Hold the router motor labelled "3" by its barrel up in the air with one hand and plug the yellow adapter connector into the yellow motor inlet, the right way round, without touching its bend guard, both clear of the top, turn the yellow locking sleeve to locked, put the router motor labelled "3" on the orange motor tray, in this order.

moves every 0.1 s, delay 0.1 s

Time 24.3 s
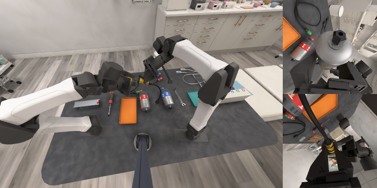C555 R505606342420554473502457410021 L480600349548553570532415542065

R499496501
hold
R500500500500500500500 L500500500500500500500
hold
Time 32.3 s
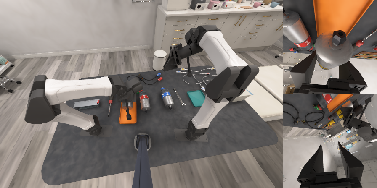C555 R535597361412548501481466408050 L481640331500583556400497504065

hold
hold
hold
hold
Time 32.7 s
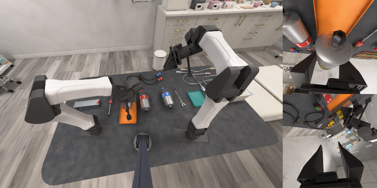C555 R535597361412548501481466408050 L481640331500583556400497504065

hold
hold
hold
hold
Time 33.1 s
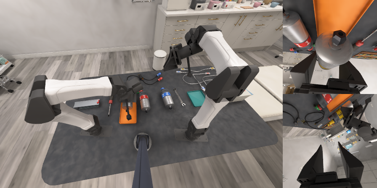C555 R535597361412548501481466408050 L481640331499583556400497504065

L516481519513497489500
L516491514511497488500
L515500512509497488500
L514502510508497488500
L516502512509498488500
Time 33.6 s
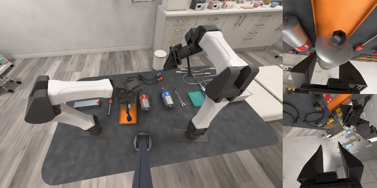C555 R535597361412548501481466408050 L481645329501584554400498503065

L518501514509497489500
L520497517
L520494519
L516493517510498491500
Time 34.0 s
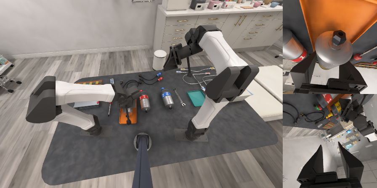C555 R535597361412548501481466408050 L480654326501586550400499503065

L511494513507499494500
L505499506503500498500
L499504501500500500500
L498505501500500501500
L498505501
